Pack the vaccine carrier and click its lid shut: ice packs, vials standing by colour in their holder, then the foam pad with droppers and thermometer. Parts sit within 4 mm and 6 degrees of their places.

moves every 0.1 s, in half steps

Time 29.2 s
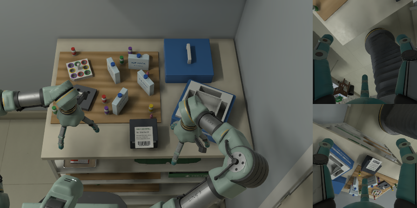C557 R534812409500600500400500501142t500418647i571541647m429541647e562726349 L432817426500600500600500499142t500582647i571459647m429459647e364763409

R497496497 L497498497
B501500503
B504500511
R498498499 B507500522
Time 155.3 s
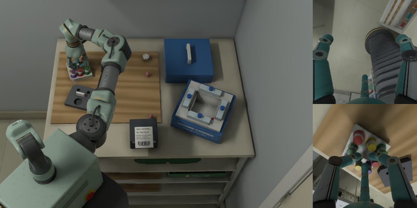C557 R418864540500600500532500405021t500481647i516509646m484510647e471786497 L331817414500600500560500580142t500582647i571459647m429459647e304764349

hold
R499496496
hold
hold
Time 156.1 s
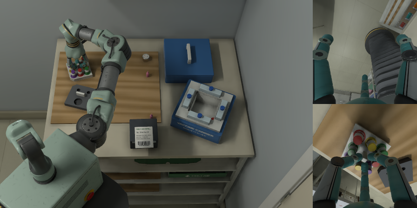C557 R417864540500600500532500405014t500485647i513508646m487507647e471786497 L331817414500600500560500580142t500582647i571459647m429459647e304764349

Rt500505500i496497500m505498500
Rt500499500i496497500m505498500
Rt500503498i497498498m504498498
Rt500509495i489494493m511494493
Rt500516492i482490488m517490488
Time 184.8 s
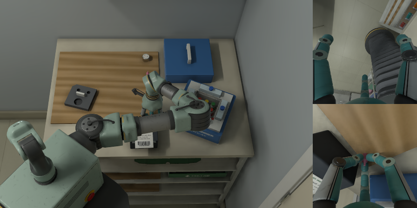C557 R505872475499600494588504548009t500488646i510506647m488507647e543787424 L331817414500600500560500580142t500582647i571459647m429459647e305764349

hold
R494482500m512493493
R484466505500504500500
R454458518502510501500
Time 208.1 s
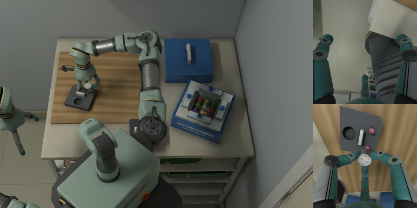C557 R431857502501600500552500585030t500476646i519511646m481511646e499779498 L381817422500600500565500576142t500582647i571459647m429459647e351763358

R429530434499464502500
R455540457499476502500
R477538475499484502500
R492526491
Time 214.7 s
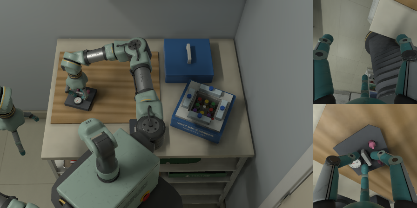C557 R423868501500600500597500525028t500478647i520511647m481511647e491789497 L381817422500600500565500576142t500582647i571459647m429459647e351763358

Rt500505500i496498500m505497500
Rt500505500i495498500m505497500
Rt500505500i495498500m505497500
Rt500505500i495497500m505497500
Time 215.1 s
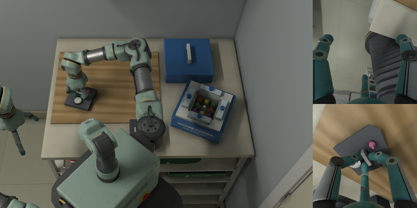C557 R423868501500600500597500525016t500485647i515509647m487508647e491789497 L381817422500600500565500576142t500582647i571459647m429459647e351763358

Rt500505500i496497500m505497500
Rt500501500i500499500m505497500
Rt500499500i500500499m506497499
Rm507497499
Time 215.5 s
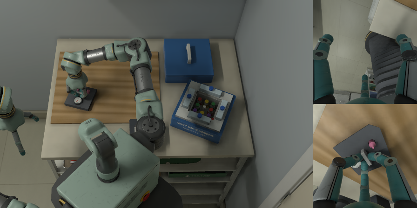C557 R423868501500600500597500525012t500486647i515508647m490505648e491789497 L381817422500600500565500576142t500582647i571459647m429459647e351763358

Rt500504498i494497497m506497497
Rt500510495i486493493m512494492
Rt500515493i480489489m517491487
Rt500514493i478489488m518491487
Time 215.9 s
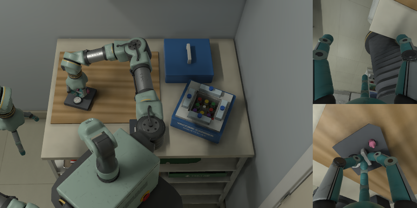C557 R423868501500600500597500525005t500490645i514507647m494501646e491789497 L381817422500600500565500576142t500582647i571459647m429459647e351763358

R506490496500502500500i479489487
R516476495500506500500m517493488
R541464493500516500500i480488487
R572458488500530500500
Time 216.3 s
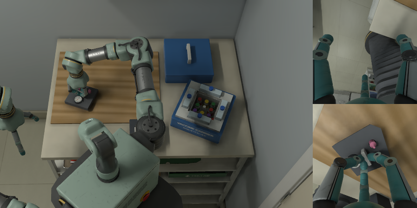C557 R426866500500600500598500522004t500491645i513507647m494501645e494788498 L381817422500600500565500576142t500582647i571459647m429459647e351763358

R603460484500546500500
R621462480500558500500
R625460479500568500500
R627462480500574500500
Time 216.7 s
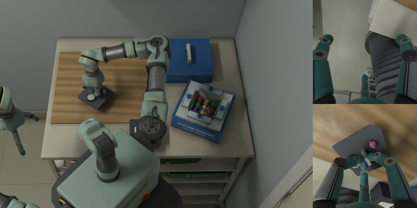C557 R445859498500600501600500490004t500491645i513507647m494501645e514786497 L381817422500600500565500576142t500582647i571459647m429459647e351763358

R625462479498580499500
R627462480498584499500
R625462479498588499500m517494489
R627462480500592500500
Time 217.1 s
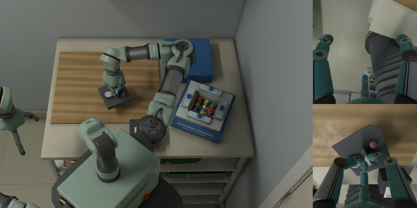C557 R467853495500600500583500444004t500491645i513507647m494501645e537786491 L381817422500600500565500576142t500582647i571459647m429459647e351763358

R627462480500596500500
R627462480498598499500
R625462479499600497500
R625462479499600497500
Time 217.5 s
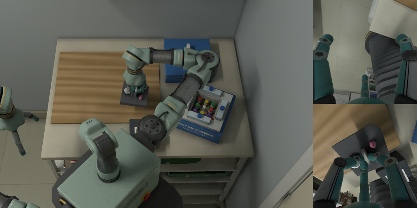C557 R489847492499600500537500407004t500491645i513507647m494501645e559788479 L381817422500600500565500576142t500582647i571459647m429459647e351763358

R625462481501600498500e596526410
R625462479500600500500e589530406
R625462479500600500500i480487487m518495489e580532402
R627462480498598499500e572524400
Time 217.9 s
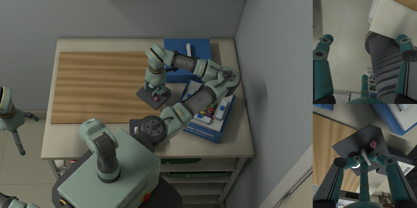C557 R511841489499600501477500403004t500491645i513507647m494501645e576793462 L381817422500600500565500576142t500582647i571459647m429459647e351764358

R627460480498596499500e564518399
R627462482499592497500e554508404
R627464480499588497500e551494399
R627466482499582497500e544480401
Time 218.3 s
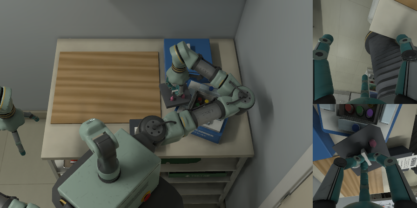C557 R533835485499600500428499430004t500491645i513507647m494501645e587795444 L381817422500600500565500576142t500582647i571459647m429459647e351764358

R629472480501576498500
R629484480501570498500
R618504481501562498500
R598530485500552500500
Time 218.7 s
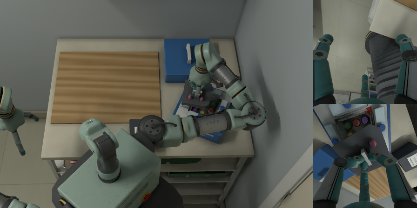C557 R556832483500600500405500468004t500491645i513507647m494501645e593793426 L381817422500600500565500576142t500582647i571459647m429459647e351763358

R568546487500540500500m517496490
R539548492501526498500
R515534494501516498500e499528491
R505516497e497520501
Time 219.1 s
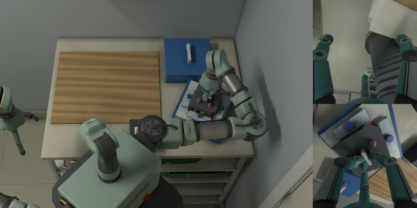C557 R565840481500600500401500487004t500492645i513507647m494501645e593798419 L381817422500600500565500576142t500582647i571459647m429459647e351764359

hold
hold
hold
hold
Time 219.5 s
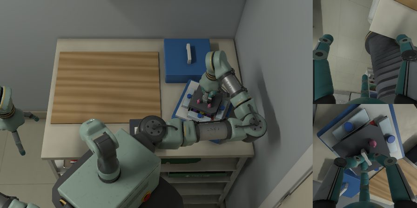C557 R565841481500600500401500488004t500492645i513507647m494501645e593799419 L381817422500600500565500576142t500582647i571459647m429459647e351764358

R498502499496496501500
R497506503491494501500
R497514503
R498518499496498501500
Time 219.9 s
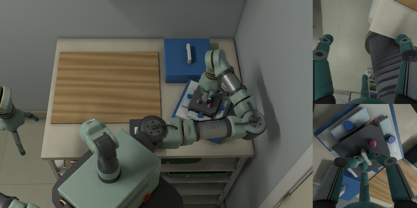C557 R564843482500600496401499486004t500492645i513507647m494501645e593798421 L381817422500600500565500576142t500582647i571459647m429459647e351764358

R499528497i479487486m518497490
R501534496
R501536496
R501530496
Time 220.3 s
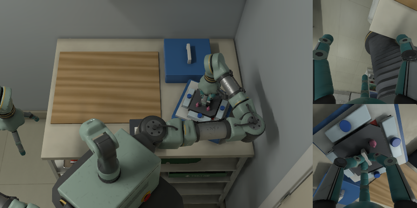C557 R564849482500600496401499486004t500492645i513507647m494502645e593802421 L381817422500600500565500576142t500582647i571459647m429459647e351764358

R499516497
R499506497
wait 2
Rt500506497i489493494m509499496
R501496498t500501500i499500500m501500500
R501494498t500498500i501501500m499501500
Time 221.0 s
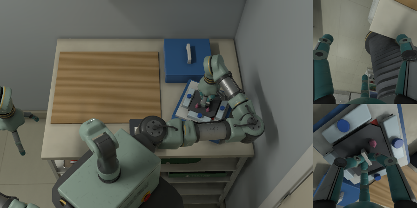C557 R564851482499600496401499486005t500491645i514508647m494502646e592803421 L381817422500600500565500576142t500582647i571459647m429459647e351764358

R501490498t500497500i502501500m498501500
R499476502t500496499i502501499m497502499
R498462512t500492500i506503499m490507500
R490460541500502500500t500491501i506504499m489508500
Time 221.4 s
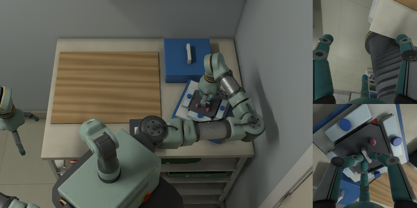C557 R564848483499600496401499486014t500486645i517510647m490504645e593801422 L381817422500600500565500576142t500582647i571459647m429459647e351764358

R486466573i503502500m491506501
R478480602501504498500t500496501i499500500
R477488617503504499500m498502501
R476496621504506499500
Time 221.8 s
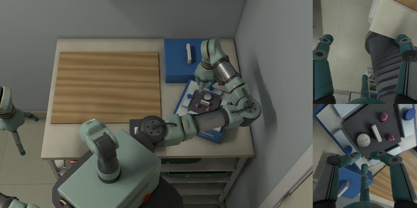C557 R561844498500600496401499488027t500479646i519511646m481510646e589796437 L381817422500600500565500576142t500582647i571459647m429459647e351764359

R476496621504506499500
R476496621504506499500t500499500e445492606
R476496621504506499500e436492609
R476496621504508499500
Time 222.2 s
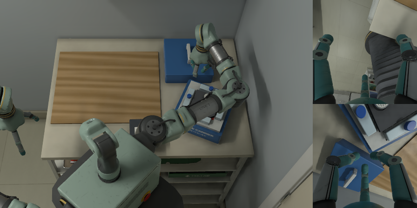C557 R557844520499600497400499491028t500478646i519511646m481511647e580795456 L381817422500600500565500576142t500582647i571459647m429459647e351763358

R476496621
R476498621505506497500
R477500619505506497500
R479506607
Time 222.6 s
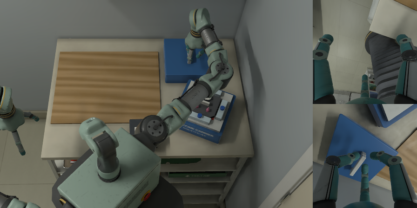C557 R553844542500600498400500495028t500478646i519511646m481511647e566789473 L381817422500600500565500576142t500582647i571459647m429459647e351763358

R483512589504504499500
R488520561
R494522536
R499516515
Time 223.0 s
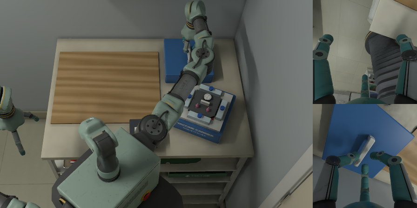C557 R550848555500600499400500497028t500478646i519511646m481511647e551786484 L381817422500600500565500576142t500582647i571459647m429459647e351763358

hold
hold
hold
hold
